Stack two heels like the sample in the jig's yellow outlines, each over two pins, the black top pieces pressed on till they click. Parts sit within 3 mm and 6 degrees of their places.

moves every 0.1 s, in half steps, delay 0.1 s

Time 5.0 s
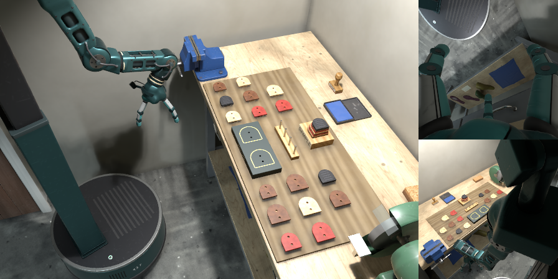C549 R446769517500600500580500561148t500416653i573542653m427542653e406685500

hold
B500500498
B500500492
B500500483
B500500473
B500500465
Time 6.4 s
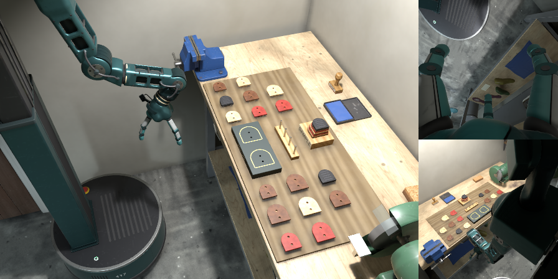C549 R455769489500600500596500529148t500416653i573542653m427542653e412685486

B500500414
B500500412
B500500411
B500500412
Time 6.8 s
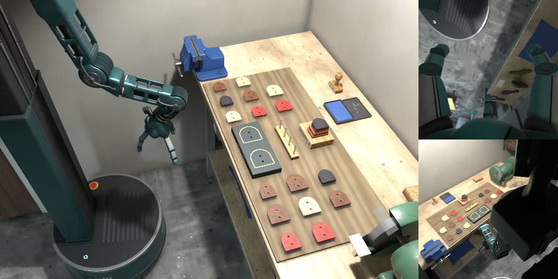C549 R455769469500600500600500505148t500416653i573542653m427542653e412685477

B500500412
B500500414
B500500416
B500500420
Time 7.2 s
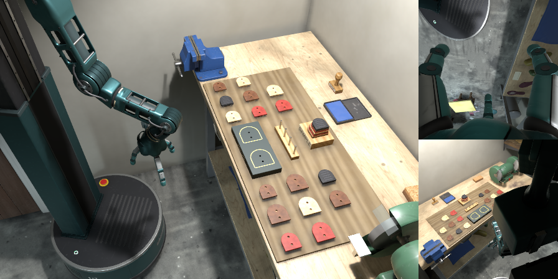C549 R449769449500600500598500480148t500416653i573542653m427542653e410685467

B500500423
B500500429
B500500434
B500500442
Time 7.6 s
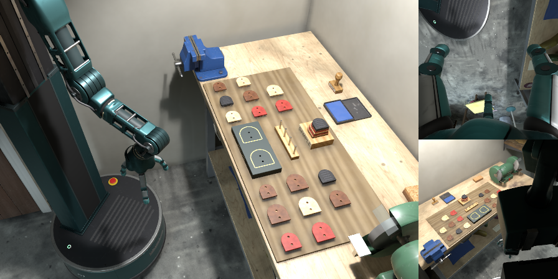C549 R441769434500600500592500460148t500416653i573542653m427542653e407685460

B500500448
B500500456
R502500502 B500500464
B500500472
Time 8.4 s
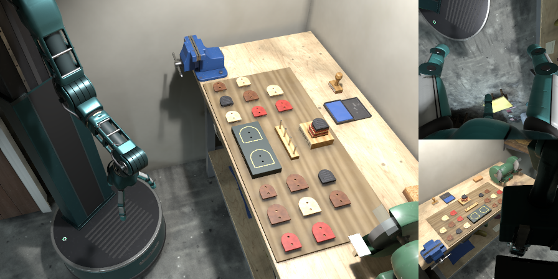C549 R431769422500600500582500443148t500416653i573542653m427542653e403685455

hold
hold
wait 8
R512494489494506499500t500505500i495497500m505497500
R527488478484514498500t500511500i491495500m509495500
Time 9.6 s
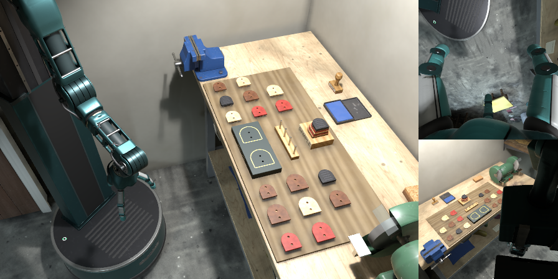C549 R432769422500600500582500443148t500416653i573542653m428542653e403685455

R550474462475524494500t500511500i490494500m510494500
R569462455467536491500t500509500i491495500m509495500
R588446450461548487500t500506500i491495500m509495500
R599434453458556482500t500505500i491495500m509495500
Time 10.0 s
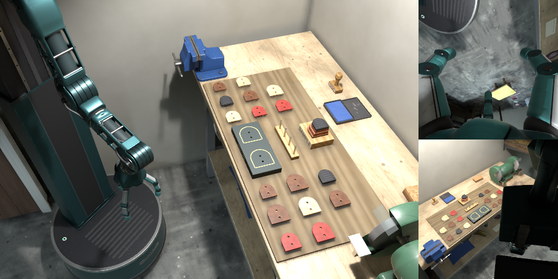C549 R443763413502598480569484429123t500430653i560535653m440535653e407684454

R604424466463562479500t500505500i491495500m509495500
R603416482467568475500t500507500i491495500m509495500
R598410504476572472500t500508500i491495500m509495500
R594408523484574471500t500508500i490494500m510494500
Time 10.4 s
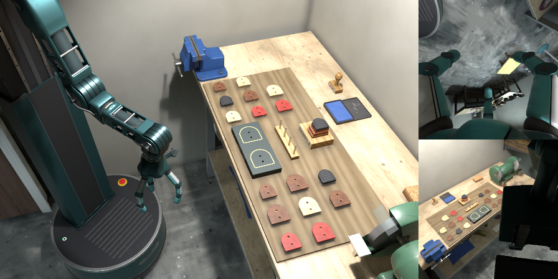C549 R464747407501589455528456415101t500437653i549528653m451528653e414682454

R589410543494572469500t500508500i490494500m510494500
R583414560502570470500t500508500i490494500m510494500
R574418575512568471500t500508500i489494500m511494500
R567422586518564472500t500509500i489494500m511494500
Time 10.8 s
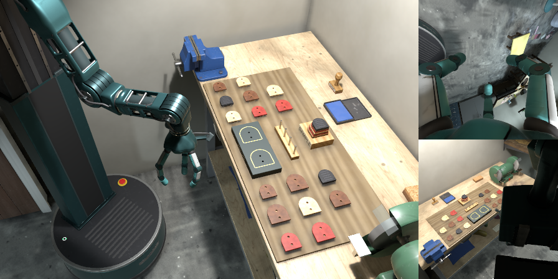C549 R482729416495588453474453415076t500448653i537522653m463522653e421680455

R557426595526556475500t500512500i489494500m511494500
R550432602529550480500t500512500i489493500m511493500
R544432605533546482500t500513500i489493500m511493500
R540434606534542485500t500513499i490494499m510494499
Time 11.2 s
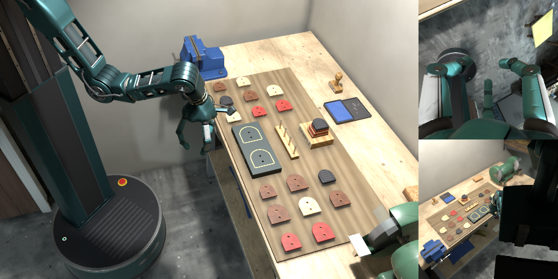C549 R494714437495596471437475427046t500462653i524514653m476514653e427678458

R531440599534536489500t500513499i494497499m506497499
R524448588531528492500t500513500i497498500m503498500
R515460567525520493500t500503499i495497498m505497498
R510472544517512496500t500512494i481489490m519489490
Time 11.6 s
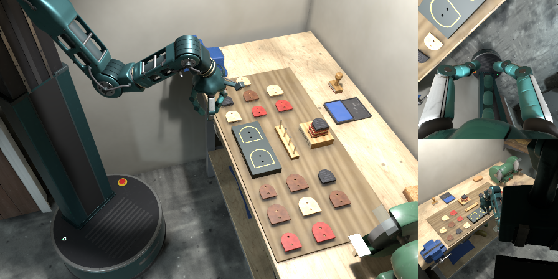C549 R500702457499600494420495440023t500478653i517510653m483510653e430677461

R505486523510506499500t500503500i501500500m500500501
R503494508t500509498i492495496m508495496
Rt500495503i509505504m491505504
R500500500t500499501i503502502m497502501
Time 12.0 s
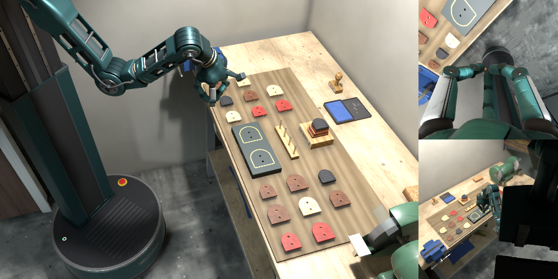C549 R501699461500600500418500443005t500485650i508505649m492504649e431676461

Rt500497502i508504503m492504503
hold
R500500502
B506500501
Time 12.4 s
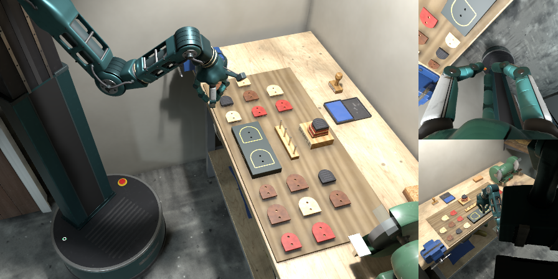C549 R501699461500600500418500443019t500482652i515509652m485509652e431676461

B517500505
B530500510
R507504495500500500500 B541501515
R509506493 B550501518
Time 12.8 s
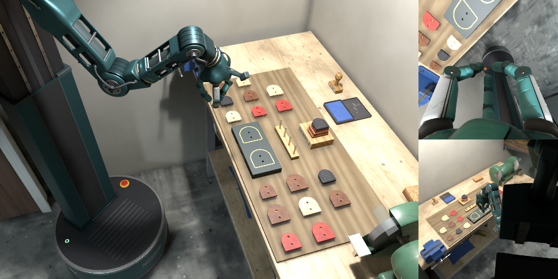C549 R509699459500600500419500441020t500482652i516509652m484509652e440676457

B559501521
B565501522
B569502524
B570502525
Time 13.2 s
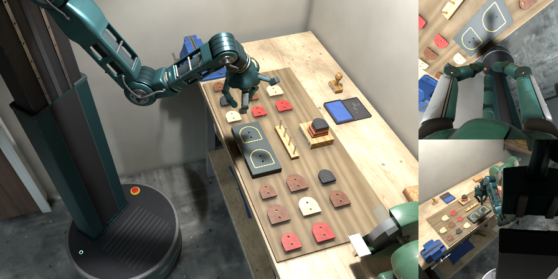C549 R529699454500600500422500437020t500482652i516509652m484509652e463676447

B568502523
B565501521
B559501520
B552501518
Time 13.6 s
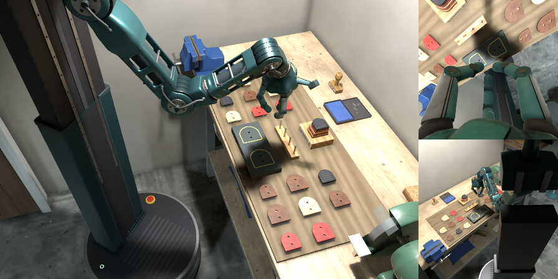C549 R554700449500600500427500432020t500482652i516509652m484509652e487676438

B542501515
B530500510
B517500506
hold
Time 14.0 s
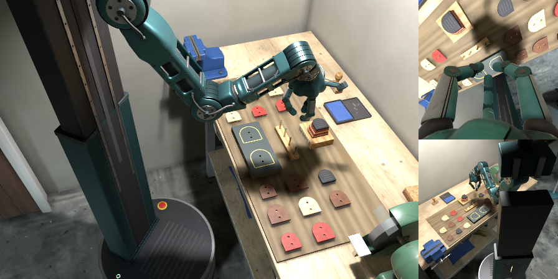C549 R568700448500600500429500429020t500482652i516509652m484509652e500676435

hold
hold
hold
hold
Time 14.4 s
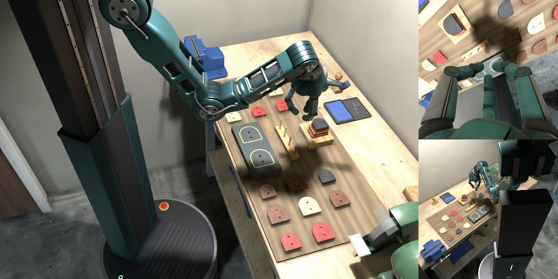C549 R568699448500600500430500429020t500482652i516509652m484509652e500676435

hold
hold
hold
hold
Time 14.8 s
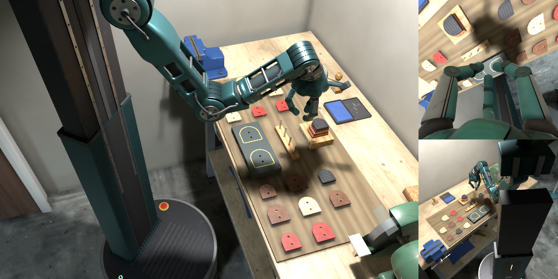C549 R568700448500600500430500429020t500482652i516509652m484509652e500676435

R498502500
R500514500e500514500
R502530500e500530500
R502546500e500544500
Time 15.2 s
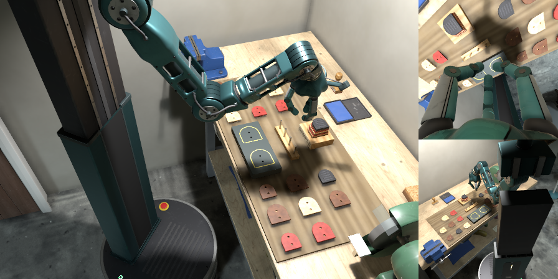C549 R568701448500600500430500429020t500482652i516509652m484509652e499679435

R500554500e496548499
R498552500e496548499
R498548500e498546500
R500546500e500544500
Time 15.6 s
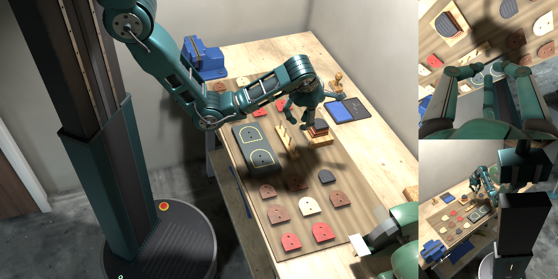C549 R568712448500600500430500429020t500482652i516509652m484509652e499689435

R500544500e500544500
R502536500e504542501
R500522500e508532499
R500506500
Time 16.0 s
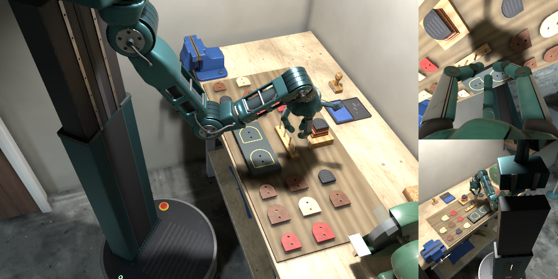C549 R568720448500600500430500429020t500482652i516509652m484509652e499697435

hold
hold
hold
hold
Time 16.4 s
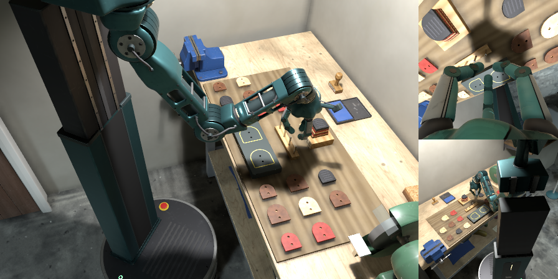C549 R568720448500600500430500429020t500482652i516509652m484509652e500697435

R502516502
R503532505500498500500
R507554507
R509570507500496500500
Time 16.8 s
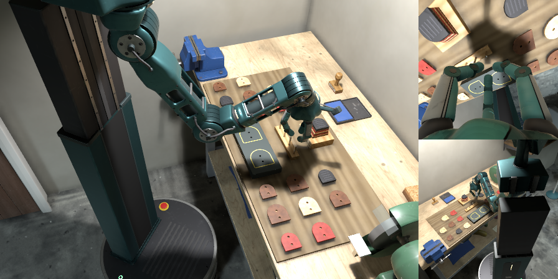C549 R569726449500600500430500428020t500482652i516509652m484509652e498698435

R507578507
R504572503t500502500i498499500m502499500
R500554500t500504500i497498500m504498500
R498534500t500504500
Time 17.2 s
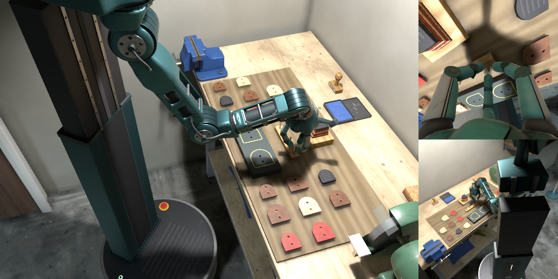C549 R570740450499600500431499427016t500484652i515508652m486508652e494700435

R498516500t500504500i496498500m504498500
Rt500504500i496498500m504498500
Rt500504500i496498500
Rt500502499i497498498m504498498
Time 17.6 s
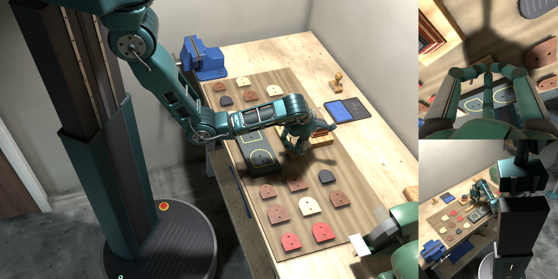C549 R570742450500600500431500428006t500489652i510506652m490506652e494700435

Rt500510495i487493492m513492492
R500500500t500502499i498499499m502499499
Rt500507497i491495496m509495496
Rt500514492i482490488m517490488
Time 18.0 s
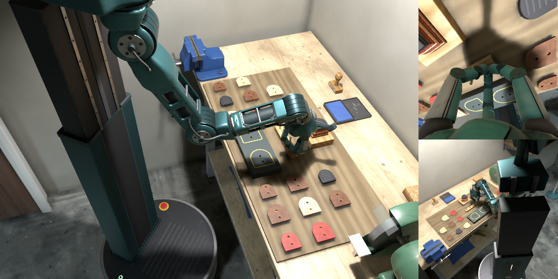C549 R570742450500600500431500428002t500491651i509505651m492505651e494700435

R500498500t500517490i478487484m522488484
R500492500t500515491i481489486m519489486
R500482500t500514492i482490488m517490488
R502472500t500513493i483490489m516491489
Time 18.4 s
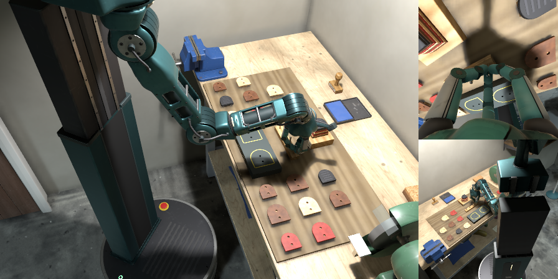C549 R570740450500600500431500428000t500491651i508505651m493504651e494700435

R502468500i484490489
R498470500t500512493m515491490
R490474499i484491489
R466476495t500512494i485491490m514492491
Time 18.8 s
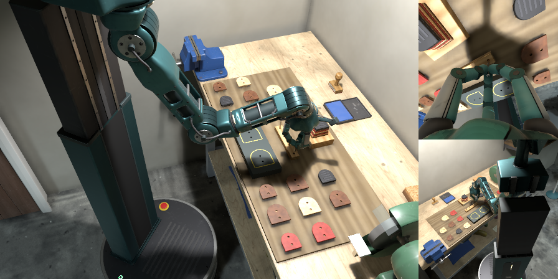C549 R569734450500600500431500428000t500491651i508505651m493504651e495700435

R441480492t500511494
R415488488
R401496484i486491491m513492491
R405500485
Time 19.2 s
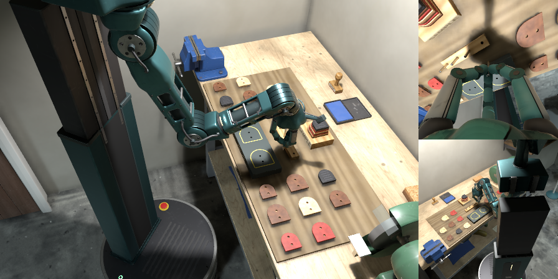C549 R554732448500600500431500428001t500491651i508505651m493504651e483705434

R421504489t500510494i487492491m512493492
R447512493
R468522496t500510495i487492492
R488524498t500511494i486491491m513493491
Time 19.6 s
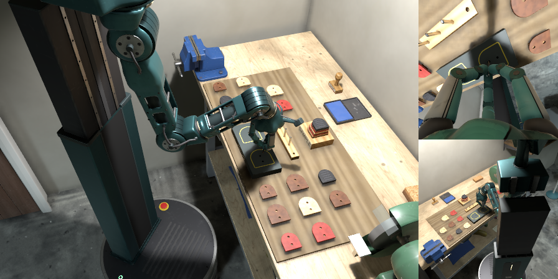C549 R542734446500600500431500428001t500491651i508505651m493504651e471707434

R496522499i485491490m514492491
R500518500
R500516500i486491490
Ri486491491
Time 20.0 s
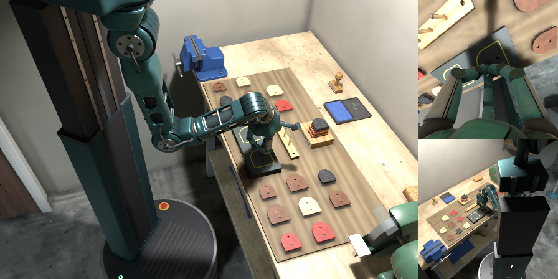C549 R541738446500600500431500428001t500491651i508505651m493504651e469707434

hold
hold
R500504500i486491491m513493492
R500510500t500508496i489493493m510494494
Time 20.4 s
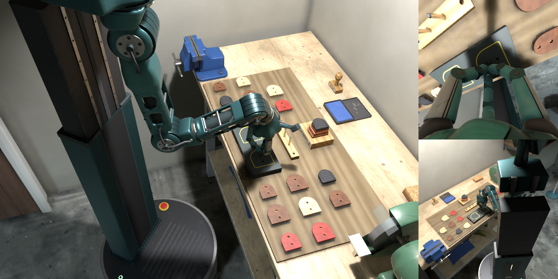C549 R541738446500600500431500428001t500491651i508505651m493504651e469708434

R500512500t500503499i496498498m503498498
R500510500t500499500i501500500m499500500
R500506500t500499500i501501500
Rt500498500i501501500m499501500
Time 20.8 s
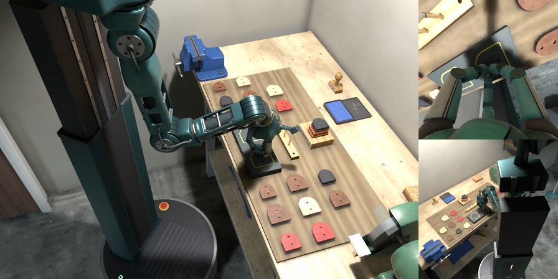C549 R541741446500600500431499428004t500490652i509505652m492505652e468708434

Rt500498500i502501500m498501500
Rt500495500i505503500m495503500
Rt500494500m494503500
Ri504502501m495503501
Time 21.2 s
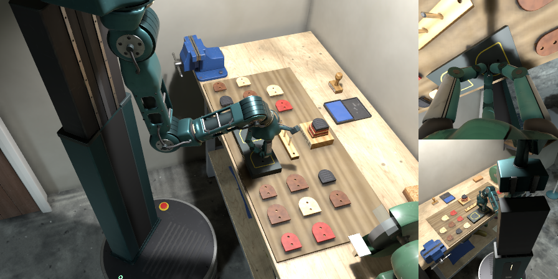C549 R541741446500600500431500428013t500485652i513508651m488507651e468708434

hold
R500490500
R502478500
R517460508
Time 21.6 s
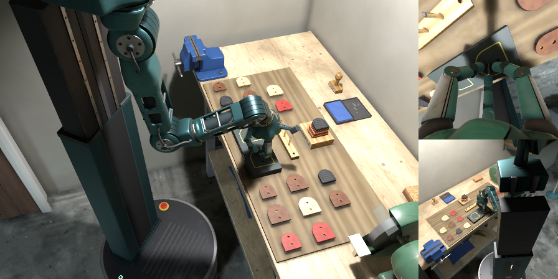C549 R541739446500600500431500428018t500482652i515509652m485509652e469708434

R538450519
R566458535
R590482547
R598500552
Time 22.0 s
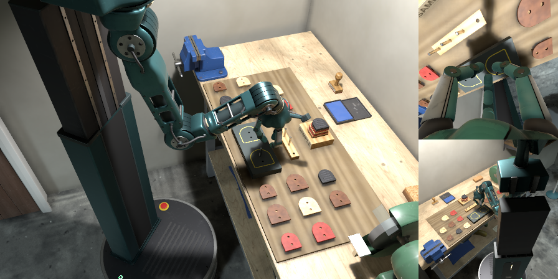C549 R553731452500600500431499428018t500482652i515509652m485509652e483704436

R590510549
R562530535
R532550517i499500500m501500500
R510554503t500504500i496498500m504498500
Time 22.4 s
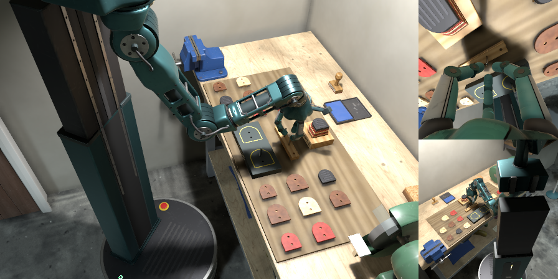C549 R567737459499600499431499428018t500482652i515509652m485509652e493700439

R500540500t500504501
R498522500t500504501i496498500m504498500
R498510500t500504500i496498500m504498500
Rt500505498i494497497m506497497
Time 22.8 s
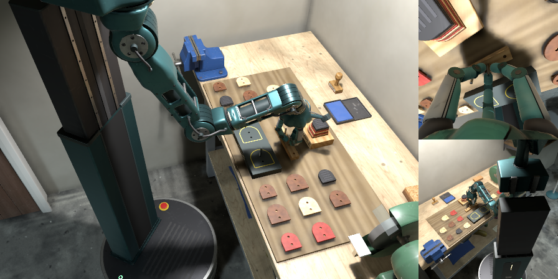C549 R567742460500600500431499428008t500487653i511506653m489506653e492701439

Rt500501500i499500500m501500500
Rt500504498i495497497m505497497
Rt500510495i488493493m512493493
Rt500516491i480489486m520489486
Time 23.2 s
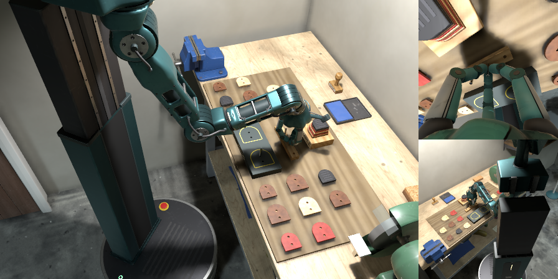C549 R567742459500600500431500428002t500490651i508504651m492504651e491701439

hold
Rt500513492i483490488m517490488
R500494500i484491489m516491489
R500484500
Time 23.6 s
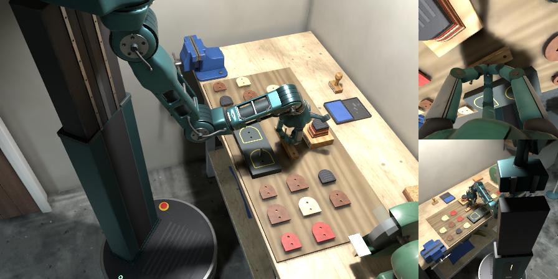C549 R567742459500600500431500428000t500491651i507504651m493504651e491701439

R502474500t500514492i483490488m517490488
R502470500i482489488m518490488
R498470498t500515492i482489487m518489487
R496470497
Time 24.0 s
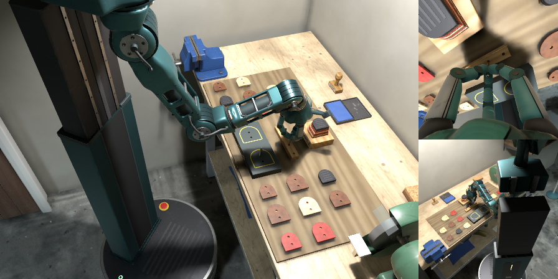C549 R567737459500600500431500428000t500491651i507504651m493504651e493701439

R480474483t500514492i483490488m517490488
R456478466
R433488446t500513493i484490489m516490489
R422494437m516491490
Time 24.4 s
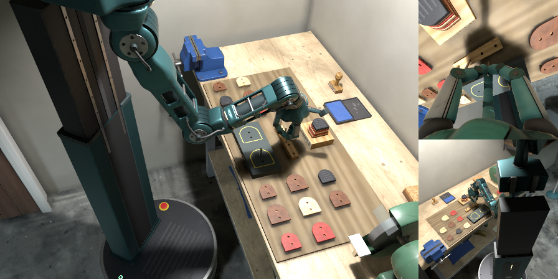C549 R559732453500600500431500428000t500491651i507504651m493504651e487703436

R420498436i485491490m515491490
R427500441
R448510456t500512493i486491490m514491490
R467520473i486491491m514491491
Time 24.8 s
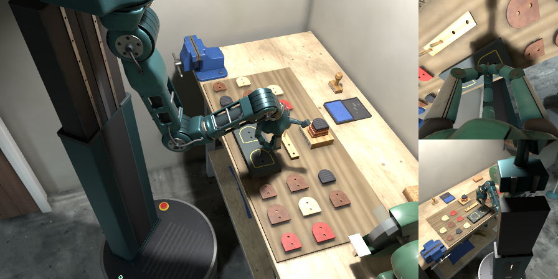C549 R545732442500600500431500428000t500491651i507504651m493504651e475707433

R484524488i486492491
R493522495
R498520498t500511494m514491491
R500516500m514491491
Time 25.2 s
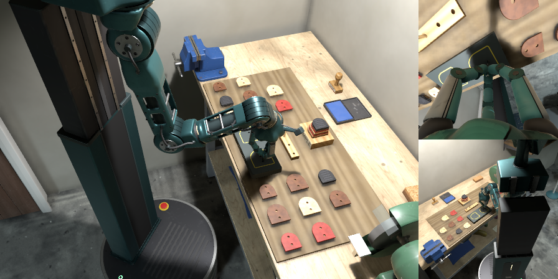C549 R543737440500600500431500428000t500491651i507504651m493504651e471707433

R500510500
hold
Ri487492491m513492491
hold
hold
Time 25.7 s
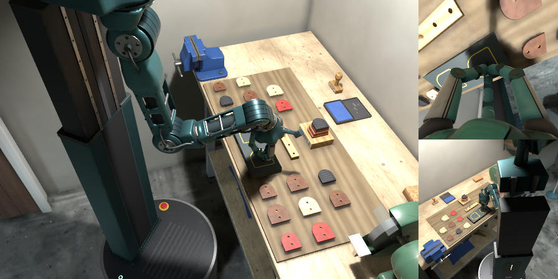C549 R542738440500600500431500428001t500491651i507504651m493504651e470707433

R500504500
R500508500t500510495i488493493m512492493
R500512500t500504498i495497497m505497497
R500512500t500499500i501500500m499500500
R500508500
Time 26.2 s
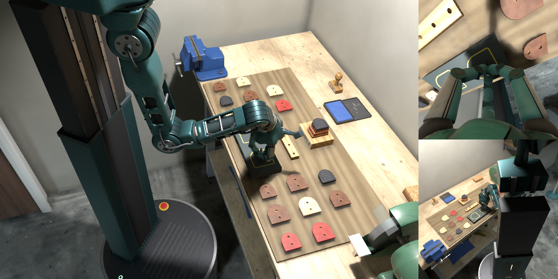C549 R543740440500600500431500428002t500490652i508504651m492504651e470707433

Rt500499500i501501500m499501500
Rt500498500i501501500m498501500
Rt500496500i503502500m497502500
Rt500494500i505503500m495503500
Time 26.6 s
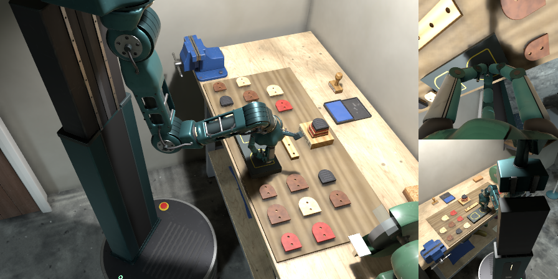C549 R543741440500600500431500428006t500488652i509505652m490506652e470707433

Ri505503500m495503500
Ri504502501m496502501
R500496500
R500484500
